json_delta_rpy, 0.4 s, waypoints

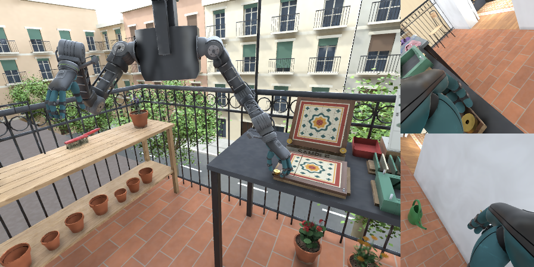R 557 -244 375, 0 0 -100, 100 0 0, 96, tips 15 -12 123, 21 106 124, 4 106 125, -13 107 122. L 426 516 42, -1 0 -100, -74 -67 0, 44, tips 15 -17 124, 24 -76 125, 6 -76 125, -10 -40 65. Base. Camera 1209 273 533, -93 -10 -36, -8 99 -6

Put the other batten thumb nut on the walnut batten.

{"right": {"position": {"x": 0.1, "y": 0.0, "z": 0.1}}, "left": {"position": {"x": -18.4, "y": -4.0, "z": 22.1}, "rotation": {"roll": 0.0, "pitch": 0.0, "yaw": 3.9}, "thumb": {"thumb_x": -0.2, "thumb_y": -0.3, "thumb_z": 0.0}, "index": {"index_x": -0.1, "index_y": -0.2, "index_z": 0.0}, "middle": {"middle_x": 0.1, "middle_y": 0.0, "middle_z": 0.1}, "ring": {"ring_x": 0.0, "ring_y": 0.0, "ring_z": 0.1}}}
